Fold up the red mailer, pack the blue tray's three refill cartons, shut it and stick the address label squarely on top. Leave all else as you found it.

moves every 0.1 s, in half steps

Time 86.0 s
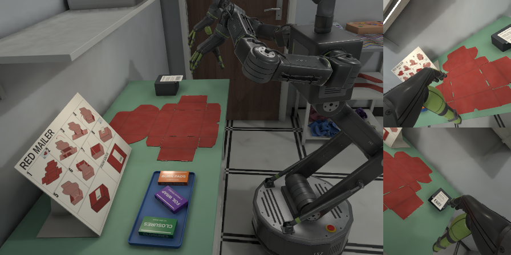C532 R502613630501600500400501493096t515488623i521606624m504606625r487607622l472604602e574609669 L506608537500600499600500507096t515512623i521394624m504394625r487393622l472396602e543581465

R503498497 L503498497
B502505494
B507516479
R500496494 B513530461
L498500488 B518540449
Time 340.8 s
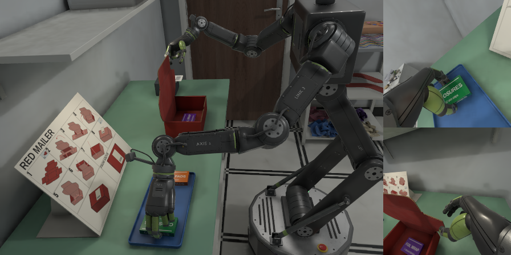C532 R470618589491571430401500513032t515523624i524570626m506570625r490540566l479539559e567618625 L461666395500600500518500598053t515489625i524421626m507421626r490460566l479461560e544615425

Lt500499499i500501499m500501499
Lt500494499i499502499m500502498r500500498l500500498
Lt500490499i499504499m499505498r500500497l501500497
Lr500500497
Lt501488499i500506500m500507499r500500497l501499497
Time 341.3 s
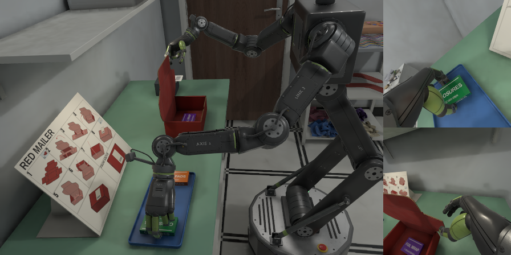C532 R470618589491571430401500513032t515523624i524570626m506570625r490540566l479539559e567618625 L461666395500600500518500598052t515488624i523421625m506421625r490460564l479461557e544614425

Li500507500r500500497
Lr500500497l500500498
Lt500488499r500500497l500500498
hold
L503470503r500499497l500499498
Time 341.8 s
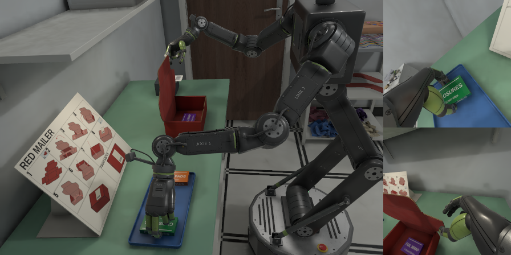C532 R470618589491571430401500513032t515523624i524570626m506570625r490540566l479539559e567618625 L462666395500600500518500598051t515488624i524422626m507422625r490460559l479460553e544615425

L502420506500502500500e500478479
L512396529500512500500e513480466
L526412567500528500500r500499499l500499499e531498466
L536440601500542500500e539512472
L539458617502548499500e536514480
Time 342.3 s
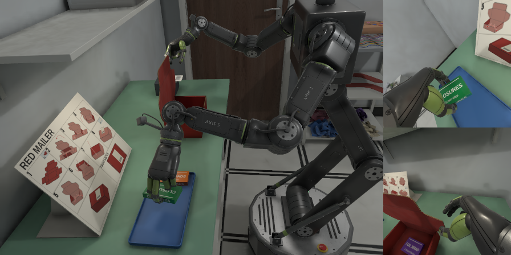C532 R470618589491571430401500513032t515523624i524570626m506570625r490540566l479539559e566618625 L467646411499600499540501592051t515488624i524422626m507422625r490459557l478458551e550613417

L540472621502548499500t501488499r499499499e527512488
L537478624502548499500
L534482623502548499500
L531484626502546499500
L528488629502544499500
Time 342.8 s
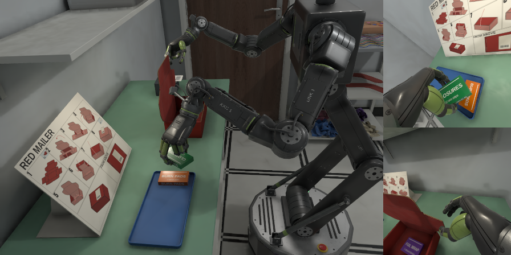C532 R470618589491571430401500513032t515523624i524570626m506570625r490540566l479539559e566618625 L475641443500600500575500567051t515488624i524422626m507422625r490458556l478458551e554617417

L523490630502540499500
L521490627500538500500e471514540
L518490626500538500500e467510544
L515492623502538499500
L514494625502536499500
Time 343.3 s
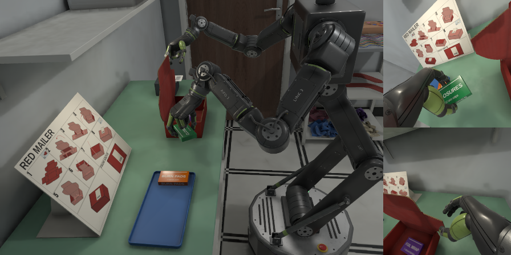C532 R470618589491571430401500513032t515523624i524570626m506570625r490540566l479539559e566618625 L480639477500600499593500536051t515488624i524422626m507422625r490458556l478458551e547621428

L512494626500536500500
L511494627501536502500
L505496627503534500500
L502498626502532499500e463496576
L501502625500530500500
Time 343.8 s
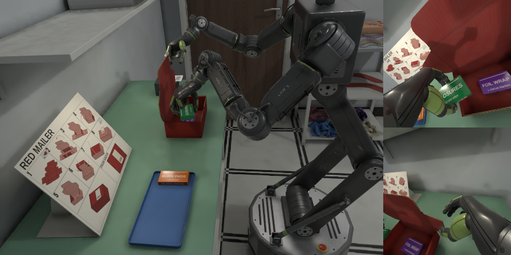C532 R470618589491571430401500513032t515523624i524570626m506570625r490540566l479539559e566618625 L481639512501600499600499506051t515488624i524422626m507422625r490458556l478458551e537622448

L500508623501530502500
L496526616503526500500
L494550602503518500500
L498566575501510502500
L500574537
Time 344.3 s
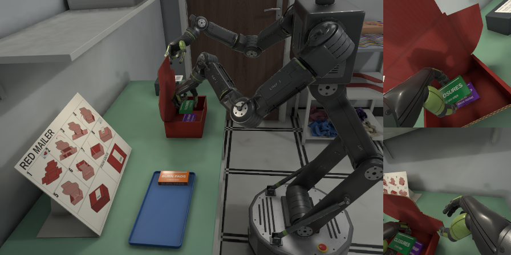C532 R470618590491571430401500513032t515523624i524570626m506570625r490540566l479539559e566618625 L480650539500600499599500488051t515488624i524422626m507422625r490458556l478458551e535624467

L499568508e515516503
L500556497
L500540494
L505530496
L503518497
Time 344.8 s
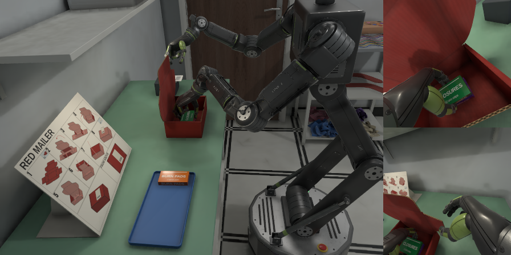C532 R470618589491571430401500513032t515523624i524570626m506570625r490540566l479539559e567618625 L480663539500600500599500488051t515488624i524422626m507422625r490458556l478458551e538627468

hold
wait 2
Lt501491499i500504499m500504499r500499500
Lt500497500i500501500m500501500
Lt500501500i500499500m500499500r500501500
Lt500503500i500497500m500497500r500501500
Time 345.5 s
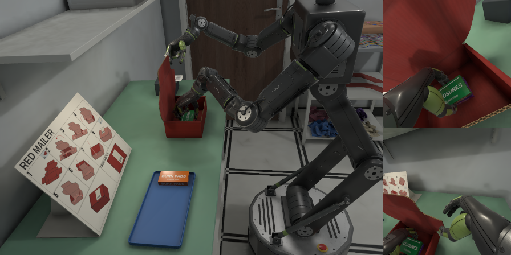C532 R470618589491571430401500513032t515523624i524570626m506570625r490540566l479539559e566618625 L480663539500600500599500488054t515490624i524421625m507421625r490458556l478458551e539628467

Lt500505500i500495500m500495500
L502498499500502500500t500509500i500489500m500489500r500501502l500501501
Lt500505500i500491500m500491500r500501506l501502505
L502496499500500500500l500501504
Ll500501502
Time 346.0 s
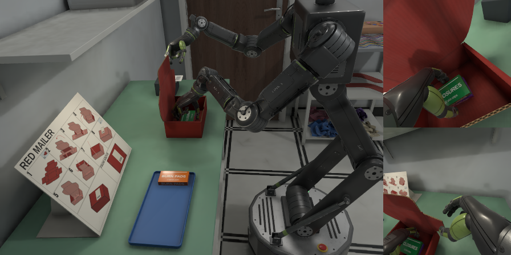C532 R470618589491571430401500513032t515523624i524570626m506570625r490540566l479539559e567618625 L480664539500600500599500488072t515497624i524410625m507410625r490459562l478460555e539628467

Lr500500502l500500502
L502490496r500500502
L502446493r500500502
L503402485r500500502l501500502
L507402449r500500502
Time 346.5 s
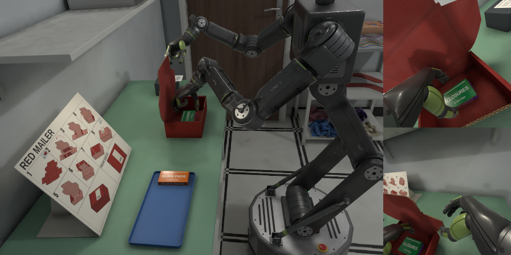C532 R470618589491570430401500513032t515523624i524570626m506570625r490540566l479539559e567618625 L480650537500600500599500488072t515497624i524410625m507410625r490460565l479460558e536625467

L513430407500498500500e492484426
L511458380500492500500l500500501
L508472370500484500500l500501501
L505484370500478497500
L503488371499478498500
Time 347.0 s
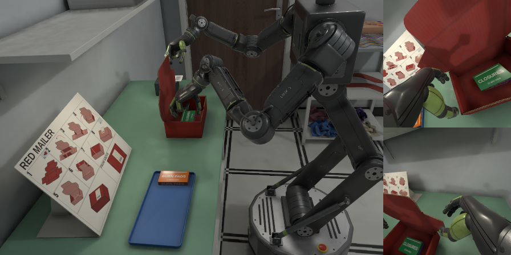C532 R470618589491571430401500513032t515523624i524570626m506570625r490540566l479539559e566618625 L482641505500600500600500500072t515497624i524410625m507410625r490460566l478461560e539623444

L499492372
L496496372500502500500e548474396
L492500370500520500500e556458387
L489500373500536500500
L488502390500548500500
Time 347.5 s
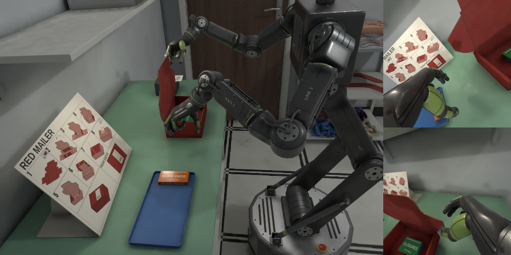C532 R470618589491571430401500513032t515523624i524570626m506570625r490540566l479539559e566618625 L480641471500600500599500484072t515497624i524410625m507410625r490460566l478461560e553615416

L486502407500556500500
L486502425500560500500
L486502441501560502500
L488504455501560502500
L487504463500560500500
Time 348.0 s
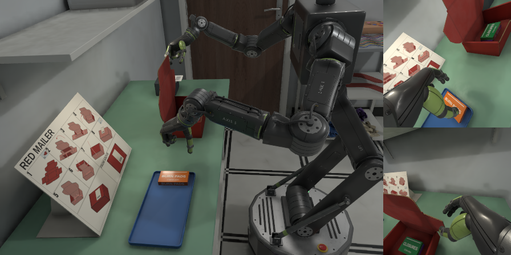C532 R470618589491571430401500513032t515523624i524570626m506570625r490540566l479539559e566618625 L476643454500600500576500435072t515497624i524410625m507410625r490460566l478461560e561604404

L488504468500562500500
L491506474498562501500
L490508479498562501500
L490508482500562500500
L490508485500560500500
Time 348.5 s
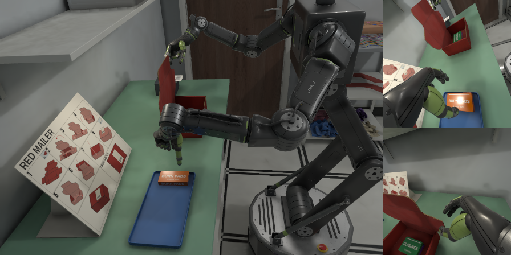C532 R470618589491571430401500513032t515523624i524570626m506570625r490540566l479539559e566618625 L472645447501600501529500404072t515497624i524410625m507410625r490460566l478461560e551605411

L490508488498558501500
L489506491498550501500
L492504494498540501500
L497504497497526500500
L499502498497518500500
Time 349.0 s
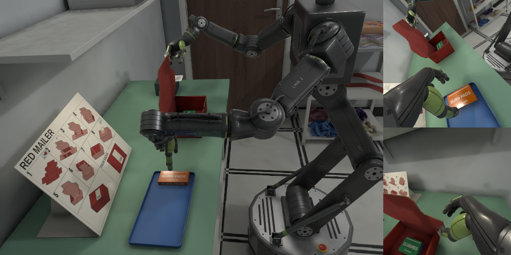C532 R470618589491571430401500513032t515523624i524570626m506570625r490540566l479539559e567618625 L470647445500600500492500400072t515497624i524410625m507410625r490460566l478461560e539602421

L500500500500510500500
hold
hold
hold
L500524497498496501500t500497500i500501500m499501500
L500550494498494501500t500492500i499504500m499504500r500500498l500499499
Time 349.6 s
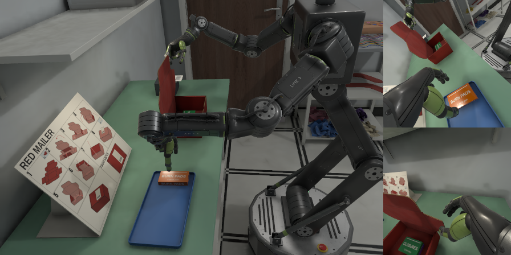C532 R470618589491571430401500513032t515523624i524570626m506570625r490540566l479539559e567618625 L469649445500600500490500400071t515496624i524410625m507410625r490460566l478461560e537602423

L500562494500496500500t500498500i500501500m500501500r500501500l501500500
L500558497t500494500i500504500m500504500r500500499l501500499
L503550500t500502500i500501500m500501500r500500501l500500501
L504536499
L504520492i500499500m500499500
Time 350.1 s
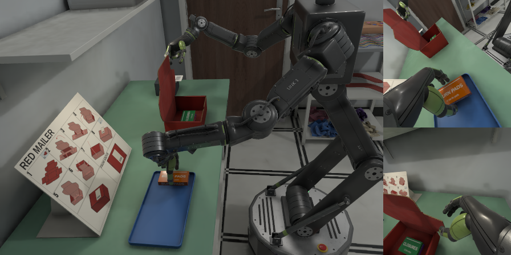C532 R469618589491571430401500513032t515523624i524570626m506570625r490540566l479539559e566618625 L469664444500600500492500400064t515492624i524414625m506414625r490460566l478461560e536606427

L502510487
L502508487
L504510489
L502510490m500503501
Lm500504501
